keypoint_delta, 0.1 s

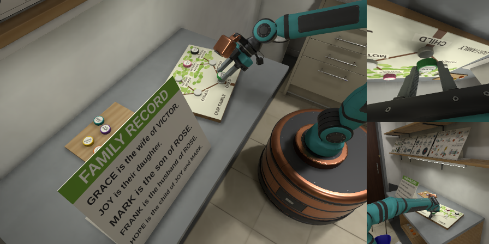R 145 698 789, -66 73 -19, 28 0 -96, 37. Base. Camera 763, -2 79 61, 100 2 0

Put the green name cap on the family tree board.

R502501499502499493495500511 B500500500
